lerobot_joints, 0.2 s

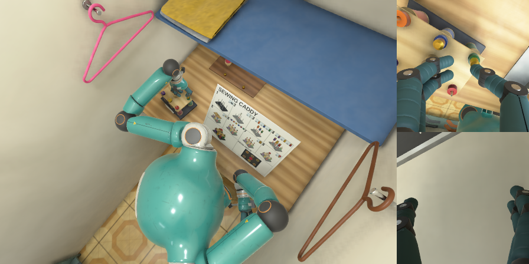R joints 136 -11 -124 101 131 -114 39, 266 -114 109, 17 -99 -1, 35 7 -93, 126, tips 0 -75 146, 12 74 147, -12 74 147. L joints -62 14 86 131 -86 101 -59, -92 519 126, 2 0 -100, 97 -25 2, 23, tips 0 19 145, 12 -21 147, -12 -21 147. Torso joints 414. Base. Camera 162 35 1073, -15 28 -95, 99 10 -13
{"right_j1.pos": 135.9, "right_j2.pos": -10.6, "right_j3.pos": -124.1, "right_j4.pos": 101.3, "right_j5.pos": 130.6, "right_j6.pos": -114.3, "right_j7.pos": 38.8, "right_grip.pos": 100, "right_thumb_x.pos": 0.0, "right_thumb_y.pos": -74.9, "right_thumb_z.pos": 145.6, "right_index_x.pos": 11.5, "right_index_y.pos": 73.6, "right_index_z.pos": 146.7, "right_middle_x.pos": -11.5, "right_middle_y.pos": 73.7, "right_middle_z.pos": 146.7, "left_j1.pos": -62.1, "left_j2.pos": 13.6, "left_j3.pos": 85.8, "left_j4.pos": 130.8, "left_j5.pos": -85.6, "left_j6.pos": 101.3, "left_j7.pos": -59.1, "left_grip.pos": 18, "left_thumb_x.pos": 0.0, "left_thumb_y.pos": 19.1, "left_thumb_z.pos": 145.3, "left_index_x.pos": 11.5, "left_index_y.pos": -20.7, "left_index_z.pos": 146.9, "left_middle_x.pos": -11.5, "left_middle_y.pos": -20.9, "left_middle_z.pos": 146.9, "t1.pos": 414.1, "forward.pos": 0.0, "left.pos": 0.0, "turn_left.pos": 0.0}

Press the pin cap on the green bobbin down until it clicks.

{"right_j1.pos": 136.0, "right_j2.pos": -10.5, "right_j3.pos": -124.0, "right_j4.pos": 101.4, "right_j5.pos": 130.6, "right_j6.pos": -114.2, "right_j7.pos": 38.8, "right_grip.pos": 100, "right_thumb_x.pos": 0.0, "right_thumb_y.pos": -74.9, "right_thumb_z.pos": 145.6, "right_index_x.pos": 11.5, "right_index_y.pos": 73.6, "right_index_z.pos": 146.8, "right_middle_x.pos": -11.5, "right_middle_y.pos": 73.6, "right_middle_z.pos": 146.8, "left_j1.pos": -63.2, "left_j2.pos": 14.2, "left_j3.pos": 86.8, "left_j4.pos": 130.7, "left_j5.pos": -84.4, "left_j6.pos": 101.8, "left_j7.pos": -58.9, "left_grip.pos": 31, "left_thumb_x.pos": 0.0, "left_thumb_y.pos": 34.1, "left_thumb_z.pos": 148.3, "left_index_x.pos": 11.5, "left_index_y.pos": -21.8, "left_index_z.pos": 146.9, "left_middle_x.pos": -11.5, "left_middle_y.pos": -22.5, "left_middle_z.pos": 147.2, "t1.pos": 414.1, "forward.pos": 0.1, "left.pos": 0.1, "turn_left.pos": 0.0}
